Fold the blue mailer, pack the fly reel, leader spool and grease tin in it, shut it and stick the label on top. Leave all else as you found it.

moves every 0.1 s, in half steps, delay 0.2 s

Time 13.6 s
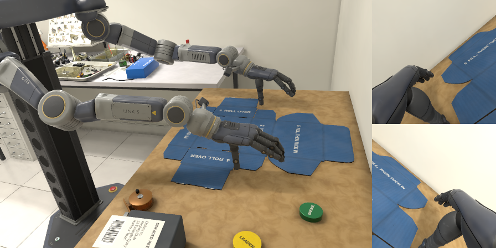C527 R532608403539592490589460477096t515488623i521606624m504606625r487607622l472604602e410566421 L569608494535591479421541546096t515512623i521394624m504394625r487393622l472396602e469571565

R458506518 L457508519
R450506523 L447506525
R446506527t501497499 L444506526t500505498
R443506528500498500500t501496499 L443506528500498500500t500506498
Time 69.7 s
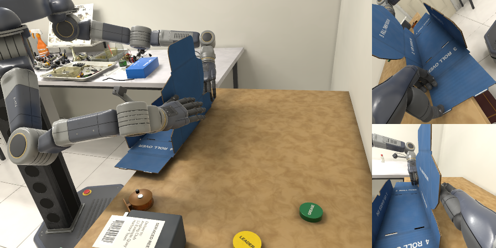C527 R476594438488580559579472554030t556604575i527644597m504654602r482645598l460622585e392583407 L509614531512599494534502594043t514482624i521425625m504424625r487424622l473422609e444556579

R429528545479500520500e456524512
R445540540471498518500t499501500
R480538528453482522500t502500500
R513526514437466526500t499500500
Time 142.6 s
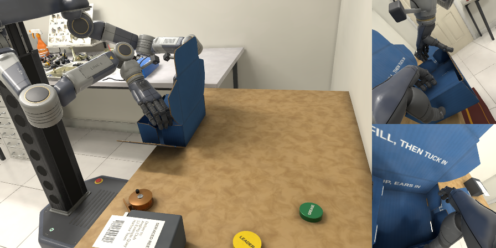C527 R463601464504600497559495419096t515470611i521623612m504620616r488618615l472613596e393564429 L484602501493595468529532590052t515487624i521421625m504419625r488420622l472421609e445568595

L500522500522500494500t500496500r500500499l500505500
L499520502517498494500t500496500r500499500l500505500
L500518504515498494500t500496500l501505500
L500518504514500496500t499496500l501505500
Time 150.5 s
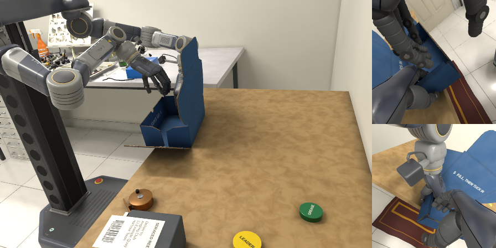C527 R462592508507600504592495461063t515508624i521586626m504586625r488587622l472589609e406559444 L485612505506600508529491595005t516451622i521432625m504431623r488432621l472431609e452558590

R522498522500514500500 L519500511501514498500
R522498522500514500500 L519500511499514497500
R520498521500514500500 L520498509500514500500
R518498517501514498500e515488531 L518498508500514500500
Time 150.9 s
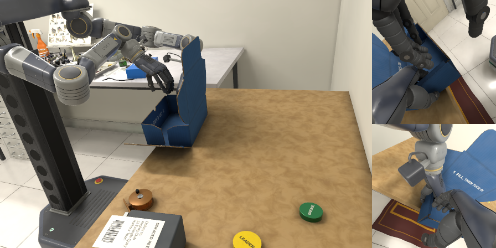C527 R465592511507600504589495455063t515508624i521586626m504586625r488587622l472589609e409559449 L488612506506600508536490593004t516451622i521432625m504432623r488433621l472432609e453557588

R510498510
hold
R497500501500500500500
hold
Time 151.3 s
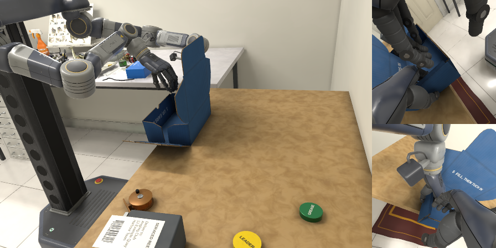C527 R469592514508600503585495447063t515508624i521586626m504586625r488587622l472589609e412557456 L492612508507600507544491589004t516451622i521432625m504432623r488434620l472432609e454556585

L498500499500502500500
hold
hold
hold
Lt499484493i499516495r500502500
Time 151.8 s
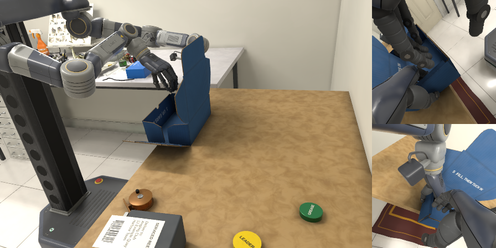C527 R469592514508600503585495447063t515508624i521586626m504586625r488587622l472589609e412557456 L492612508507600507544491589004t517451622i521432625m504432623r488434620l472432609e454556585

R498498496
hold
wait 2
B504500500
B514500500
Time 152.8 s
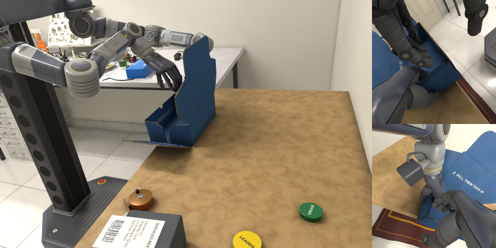C527 R474591512508600503585495447063t515508624i521586626m504586625r488587622l472589609e417557454 L496612506507599507544491589004t516451623i521432625m504432623r488433621l472432609e459556582

hold
L490498506
hold
hold
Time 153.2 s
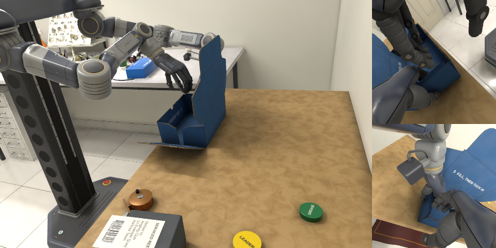C527 R483592509507600503585496447063t515508624i521586626m504586625r488587622l472589609e425557451 L505612502507600507545491589004t516452623i521432625m505433623r487434621l472432609e466556580

hold
hold
hold
hold
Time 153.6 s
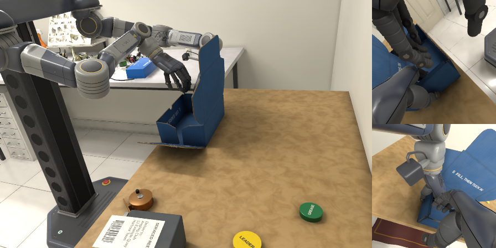C527 R482592509507600503585495447063t515508624i521586626m504586625r488587622l472589609e424557451 L504612503507600507544491589004t516452623i521432625m505433623r487435621l472432609e466556580

R497498498500496500500
R496500495500492500500 Lt500487494i500512496m500503499r500502500
R496510495 Lt500489495i500511497m499502499
R497518498 Lt500490495i500510497m499501499r500501500
R498520499 Lt500490496i500509498m500501500
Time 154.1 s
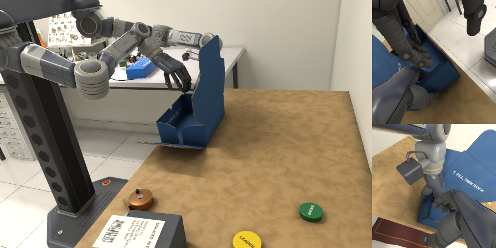C527 R482592509507600503586495449063t515508624i521586626m504586625r488587622l472589609e424557450 L504612503507600507544491589004t516452623i521432625m505433623r487434621l472432609e466556580

R498518499 L498498499t500491496
R497516498 Li500508498m500501500
R497522498500498500500 Lt500492497m500501500
R497526498
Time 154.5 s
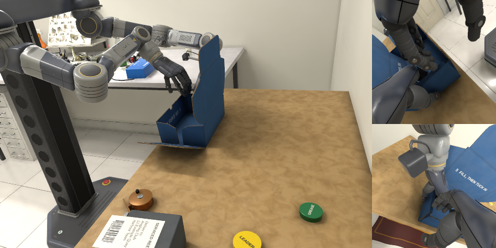C527 R482595509508600503586495450062t515508624i521585626m504586625r488587622l472589609e423559449 L504612503507600507544491589005t516452623i521432625m504432623r487434621l472432609e466556580

R497530498
R498534499i501500500
R498538499
Li500507498m500500499
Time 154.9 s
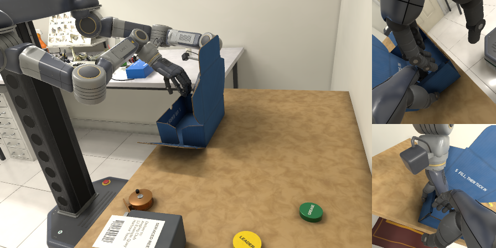C527 R482596509512599503587491451062t515508624i520585625m504586625r488587622l472589609e422560449 L504612503507599507544491589006t515453623i521432625m504432623r487434621l472432609e466556579

hold
R496534500502500513500i502502502 Lm500499501
hold
hold
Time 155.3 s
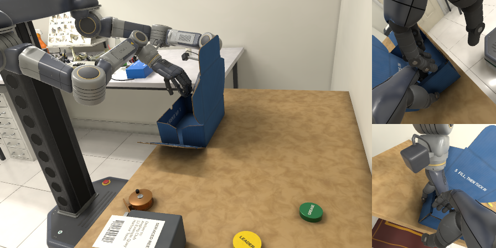C527 R482596508514599502586489450062t515508624i520584624m504586625r488587622l472589609e422561449 L504612503507600507544491589006t515453623i521432625m504432623r487434621l472432609e466556579

Ri502502502
hold
R498538499
R498540499
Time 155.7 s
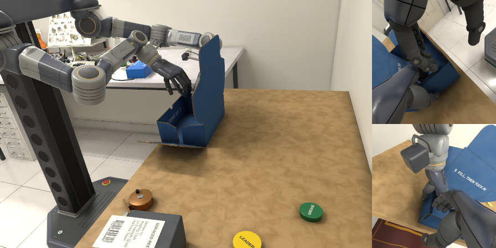C527 R482596509514599502586489450062t515508624i521585625m504586625r488587622l472589609e422561449 L504612503507600507544491589007t515453623i521432625m504431624r487434621l472432609e466556579

R497542498i501503501
Ri501504501
hold
hold
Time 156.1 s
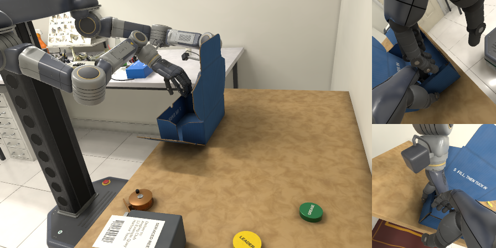C527 R482596509515599503586489450062t515508624i522584625m504586625r488587622l472589609e422561449 L504612503507599507544491589007t515453623i521432625m504431624r487434621l472432609e466556579

R499526497i500504501 Lt501495498i500503499
R501512498e505490503 Lt500499500i500499500r500499500
R503498499i500504501 Lt500502500i500498500m500498500r500498500l500498500
R500486500 Lt500503500i500497500m500497500r500497500l500497500
R497472501i500504500 Lt500504500i500496500m500495500r500496500l500495500
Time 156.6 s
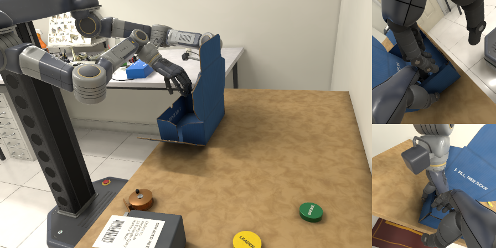C527 R482596509512599503586491451062t515508624i521584626m504586625r488587622l472589609e422560449 L504612503507600507544491589008t515454624i521431625m504431624r487434621l472432609e466556579

R496462500i500499499 Lt500513500i500492500m500492500r500492500l500492500
R496472500i499497499 Lt500524501i500488501m500488501r500489500l500490500
Lt500522501i500492501m500492501r500493500l500494500
Li500498500m500498500r500498500l500499500
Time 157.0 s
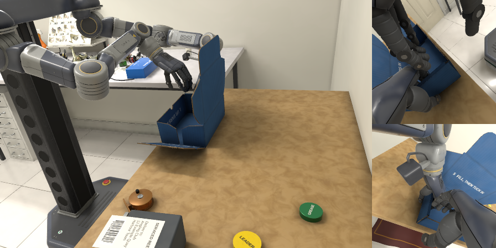C527 R482590509508600503587495450064t515508624i521588626m504586625r488587622l472589609e424557450 L504612503507600507544491589024t515463624i521425625m504424624r487427621l473424609e466556580

Lt500506500i500504500m500503500
R497500498 Li500505500m500505500
Lm500505501
hold
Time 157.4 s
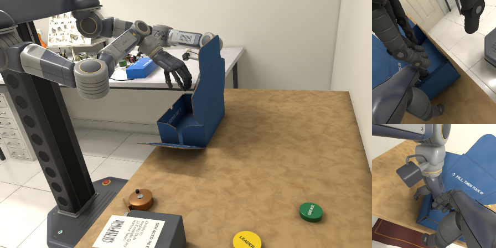C527 R482590509508600503587495450063t515508624i521586626m504586625r488587622l472589609e424556450 L504612503507600507544491589046t515481625i521421625m504420625r487423621l473421609e466556580

hold
R494484490500490491500t500506500i500496500m500495500r500495500l500497500 L497492501t500509500i500492500m500492500r500492500l500492500
R489468475499480481500 L497482501t500510500i500491500m500491500r500491500l500494500
R479466447500472475500i500496500m500495500r500495500l500497500e460504408 L497468498
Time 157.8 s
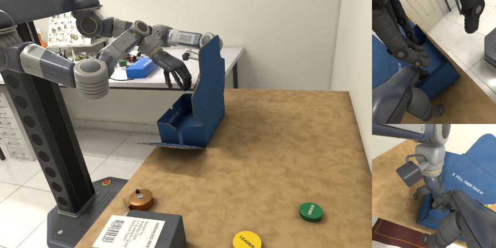C527 R482590509508600504587494451062t515508624i521586626m504585625r488586622l472588610e424556450 L504612503507600507544491589044t515482625i521424626m504424626r487423621l473421609e466556580

R470474419501468473500t500501500i500499500m500499500r500497500l500496500e432512381 L497456498l500497500
R464482397501468473500t500506500i500497500m500498500e396530367 L498448499i500499500
R461488386500468472500t500501500i500499500m500499500e362542374 L499444497
R460490383500470472500i500499500l500500499e338536388 L511442485489494499500
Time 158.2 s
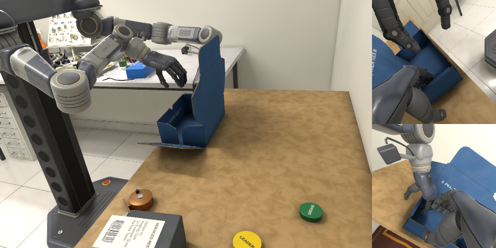C527 R478583495526596507593477471052t515513624i521582626m504580625r488580622l472583610e415557431 L504605503507600507544491589061t515491625i521415625m504415626r487414621l472413609e467554581

R462494384499470474500i500499500e320520403 L526440471478484494500
R463496387500470475500e316500428 L521454455476484493500
R463498392500470475500e323474448 L491482431486490497500
R464500392500472475500e346434459 L469506416
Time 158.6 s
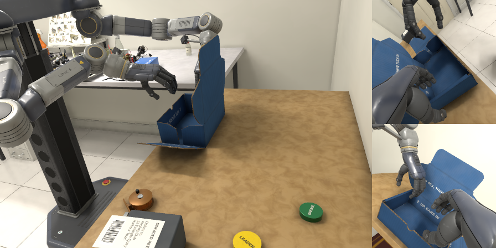C527 R471581471542590514591458493050t515515624i521580626m504579625r488580622l472582609e382564407 L508592498509600497538499593062t515492625i521415626m504415626r487414621l473412610e467550581

R466502393502474476500e382388465 L471522433498500499500
R466500398501476478500 L481532457498500499500
R469498397502478476500e458356485 L487546474
R467498392500474475500e480398498 L490572485
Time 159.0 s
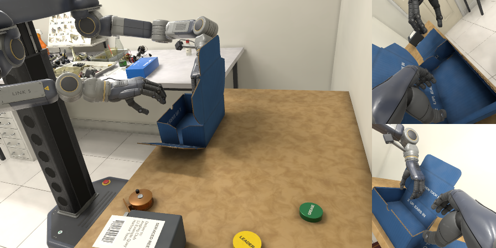C527 R463582448554581525581443511050t515515624i521579626m504579625r488580622l472582609e348551398 L503594483510599493535502593062t515492625i521415626m504415626r487414621l473412610e468551574

R462500389500468475500 L495588493
R462502393501466473500 L498570496
R467504401500468472500 L497546501
R475504419500468472500 L498534503
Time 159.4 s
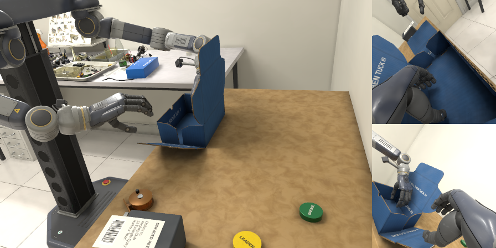C527 R456581424562570536566429526050t515514624i521579626m504579625r488580622l472582609e341528396 L502610479510599493535503594062t515492625i521415626m504415626r487414621l473412610e466558570

R484510438500470475500 L498530503e497508494
R496532454502480485500 L500528504
R510560466
R519586474 Lt502498500
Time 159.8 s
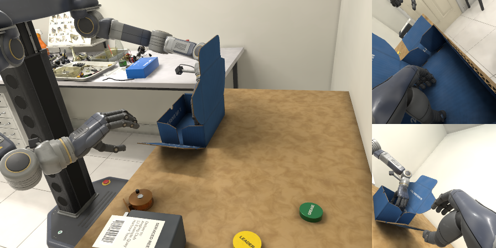C527 R450583407565558549544419538050t515514624i521579626m504579625r488580622l472582609e348535395 L501614479511599493535502594064t514493624i521415626m504415626r487414621l473412610e465561569

R521590480e560570511 Lt502497500
R515558490e540540511
Lt502496501
hold
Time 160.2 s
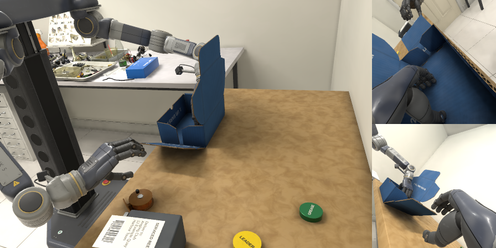C527 R453600401564557551543418538050t515514624i521579626m504579625r488580622l472582609e359549397 L501614479511599494535502594064t514494624i521415625m504415626r487414621l473412610e465560569

Li499500500
R502500501 Lt502496501
hold
R494508515 Lt502495501
R483522534500502500500
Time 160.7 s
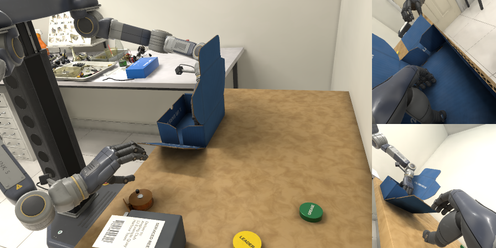C527 R454601401564557551543418538050t515514624i521579626m504579625r488580622l472582609e361551397 L501614479511599494535502594064t514493624i521414625m504415626r487414621l473412610e465560569

R482530547500504500500 Lt502495501
R492526551500506500500
R512520548
R529512542 Lt503494500
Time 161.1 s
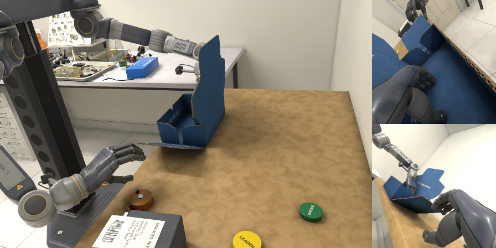C527 R451605407565557550543418538050t515514624i521579626m504579625r488580622l472582609e356552398 L501614479512599494535501594064t515493624i521414625m504415626r487414621l473412610e466560568

R529506530
R515502513 Li499501500
hold
hold
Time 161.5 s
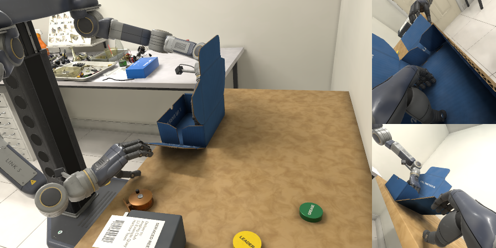C527 R455608416566557549544418537050t515514624i521579626m504579625r488580622l472582609e356555398 L502614479512599494535501594063t515493624i521414625m504415626r487414621l473412610e466560568

Lt502494501
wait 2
R505500503 Li501502501
Lt502493501
R502500504 Li501502500
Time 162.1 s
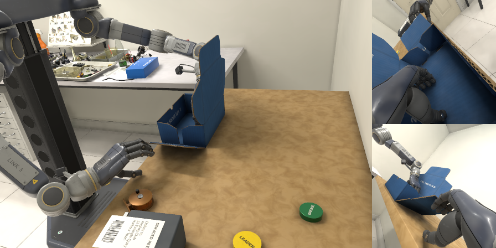C527 R455608416566557549544418537050t515514624i521579626m504579625r488580622l472582609e356555398 L502614479512599495535501594063t515493624i520414625m504415626r487414621l473412610e466560568

hold
Lt500495500i500501500
R504494505t500495500i500505500m500505500r500505500l500505500 Lt500492499i500502500m500502499
R517474519t500493500i500507500m500507500r500507500l501505501e504478493 Lt500493499m500501499
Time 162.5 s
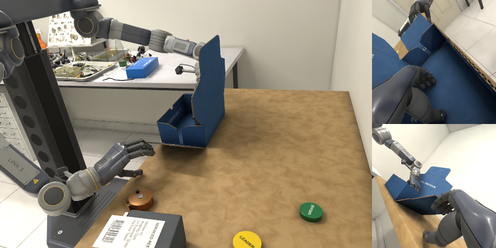C527 R456608416566557549544418537050t515514624i521579626m504579625r488580622l472582609e356555398 L502614479512599495535501594062t515492625i521415625m504415626r487414621l473412610e466560568

R531456531500496500500 Lt500493500
R538456535499492502500 Lt500494500
R539464533499488502500l500502500 Lt500496500i500502500m500499500
R539472533500486500500t500499500m500501500 Li500501500
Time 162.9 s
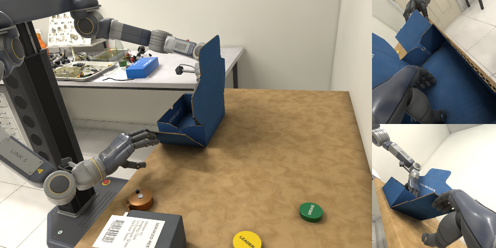C527 R460602420565557550543418538062t515508624i521586626m504585625r488586622l473587610e357551397 L502614479511599494535502594062t515492624i521415625m504416625r487414621l473412610e466560569

R539476536498486499500 Lt500497501
R540476539496486502500
R542478544494486506500 Lt500497501
R543480559495482504500
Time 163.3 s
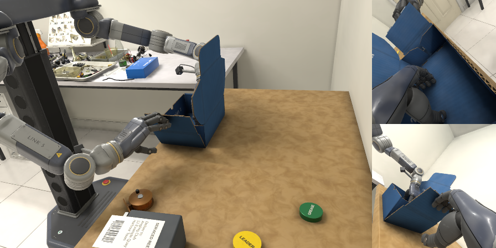C527 R468595428559558556539419543064t515507624i521586626m504586625r488587622l473588610e366548397 L502615479511599494535502594063t515493624i521415625m504416625r487414621l473412610e465560569

R539482568496480502500i501501500e561484514 Li500499500
R535488564493478505500e564478518 Lt500498500
R529496551485478510500e564466520
R525504542475478516500
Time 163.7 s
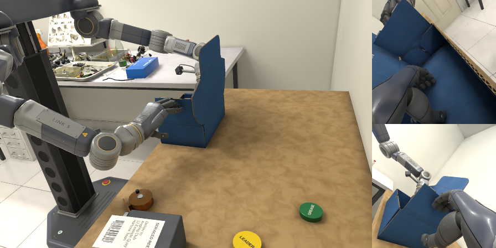C527 R475592439550562561536421550064t515507624i521586626m504586625r488587622l473588610e378543399 L501614479511599494535502594063t515493624i520416625m504415625r487414621l473412610e466560569

R523512536466478520500i500503499
R518516533459484523500
R514518528458492522500i500503500e541444525
R509522521461496520500e529460521
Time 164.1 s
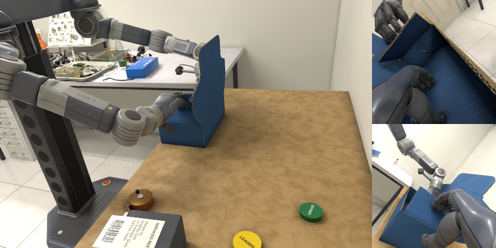C527 R480593449530579553534439571064t515507624i521585625m504586625r488587622l473588610e392534404 L501615479511599494535502594063t515494624i520416625m504415625r487414621l473412610e465560569

R507528516466500515500i500500501e522474517
R504526509475500511500i500499500e519482515
R502522504482500508500i500498500e510490510
R502514501i500499500e506496506
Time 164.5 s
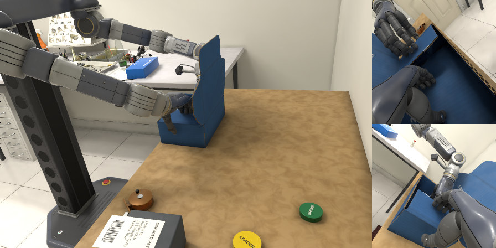C527 R482598452518593531539465585065t515507624i521588626m504586625r488587622l473588610e399524409 L501615479511599494535502594063t514493623i520415625m504415625r487414621l473412610e466560569

Rm500501501
hold
hold
R507498499513500493500t500506500i500495500m500495500r500495500l500498500
R512496500524500490500l500498500
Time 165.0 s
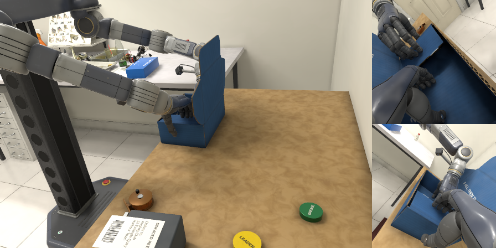C527 R482601452516595525540471587065t515507624i521587625m504588625r488587622l473588610e400523410 L502615479511599494535502594063t514493623i520415625m504416625r487414621l473412610e465560569

R510502499i500495500m500495500r500495500l499499499
R506512501497502501500t500504500i500495500m500495500r500495500l499502499
R504524505476502510500t500499500i500500499m500499500r500495500l499503498
R504530505463500516500t500507500i500497500m500499500l499497498e529468526
